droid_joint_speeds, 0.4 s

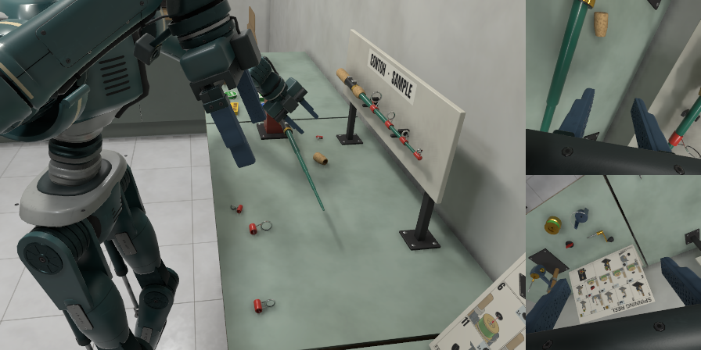R joints 115 73 -80 115 -84 101 -137, 416 -332 1268, 39 0 -92, 0 100 0, 110. L joints 28 54 -41 123 19 -86 -16, 488 301 1001, 64 24 -73, 64 34 68, 46. Torso joints 492. Base. Camera 480 -820 1505, -8 85 -52, 99 11 2

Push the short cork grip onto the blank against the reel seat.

[0.00, 0.00, 0.00, 0.00, 0.00, 0.00, 0.00, 0.00, 0.37, -0.25, 0.17, -1.10, 0.93, 0.03, -0.58, 0.56, 0.000, 0.000, 0.000, 0.000]
